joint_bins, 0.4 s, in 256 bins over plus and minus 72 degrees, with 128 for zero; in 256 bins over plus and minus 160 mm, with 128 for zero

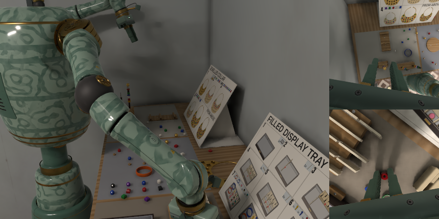R joints 120 126 -147 54 -81 60 -103, 17 -718 14, 25 5 -97, 16 -99 -1, 16. L joints 99 33 -79 81 -113 99 -41, 557 124 408, 19 -34 -92, -86 -50 0, 26. Torso joints 454. Base. Camera -505 -1140 591, 67 67 -32, 70 -71 -4

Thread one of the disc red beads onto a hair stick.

109 131 148 150 119 129 145 30 128 128 128 128 128 128 128 61 128 128 128 128
